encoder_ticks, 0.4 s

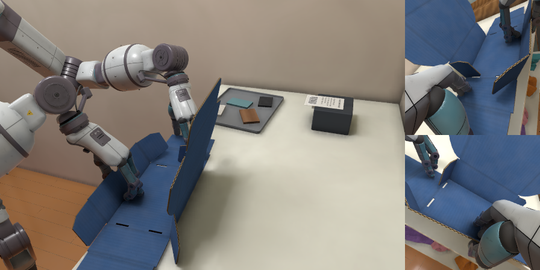R joints 64 -5 -78 98 19 -94 59, 465 345 836, -14 -7 -99, 89 44 -15, 35, tips 25 65 145, 30 131 153, 7 110 156. L joints -1 32 41 110 63 -76 -37, 431 606 819, 3 0 -100, -96 29 -3, 119, tips 22 14 150, 30 -130 154, 6 -133 154. Torso joints 497. Base. Camera 1113 106 1370, -65 54 -53, 66 75 -5
2775,1995,1157,3169,2260,978,2724,35,25,65,145,30,131,153,7,110,156,2032,2408,2517,3301,2766,1178,1623,119,22,14,150,30,-130,154,6,-133,154,497,0,0,2048

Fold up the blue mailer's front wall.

2776,1993,1157,3167,2259,978,2723,34,25,66,144,30,131,153,7,110,156,2025,2405,2518,3301,2757,1174,1633,108,19,8,152,30,-130,154,7,-124,156,496,0,0,2048
